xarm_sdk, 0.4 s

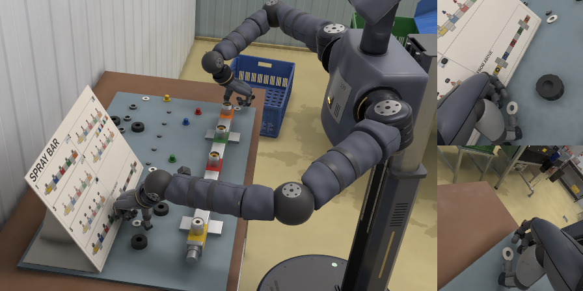R 319 -380 15, -1 0 -100, -99 -17 0, 21, tips 16 22 107, 17 71 108, 6 44 74, -10 40 66, -22 39 60. L 675 182 15, 0 0 -100, -64 77 0, 20, tips 17 -22 107, 17 -71 108, 7 -43 74, -10 -40 66, -21 -39 60. Camera 665 1330 1063, -14 -81 -57, -99 13 5
right.set_servo_cartesian([319.0, -380.4, 15.1, 179.7, 0.1, -80.1])
right.set_gripper_position(182)
right.move_thumb(16.3, 22.0, 106.6)
right.move_index(16.8, 71.4, 107.8)
right.move_middle(5.9, 43.6, 74.3)
right.move_ring(-10.0, 40.1, 66.0)
right.move_little(-21.7, 38.6, 59.7)
left.set_servo_cartesian([674.8, 181.9, 15.0, 180.0, -0.2, -139.9])
left.set_gripper_position(174)
left.move_thumb(16.7, -22.5, 106.8)
left.move_index(16.7, -71.2, 107.8)
left.move_middle(6.6, -43.1, 73.8)
left.move_ring(-9.8, -40.1, 66.3)
left.move_little(-21.2, -38.7, 59.9)

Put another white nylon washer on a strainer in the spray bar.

right.set_servo_cartesian([319.2, -380.7, 5.6, 179.7, 0.1, -80.3])
right.set_gripper_position(114)
right.move_thumb(17.3, 27.0, 106.6)
right.move_index(17.8, 66.4, 107.8)
right.move_middle(6.0, 43.6, 74.7)
right.move_ring(-10.2, 40.2, 66.3)
right.move_little(-20.9, 38.8, 59.7)
left.set_servo_cartesian([674.9, 181.6, 5.9, 180.0, -0.1, -139.8])
left.set_gripper_position(106)
left.move_thumb(17.7, -27.5, 106.8)
left.move_index(17.7, -66.2, 107.8)
left.move_middle(6.6, -43.1, 73.9)
left.move_ring(-9.9, -40.2, 66.3)
left.move_little(-20.9, -38.6, 59.9)
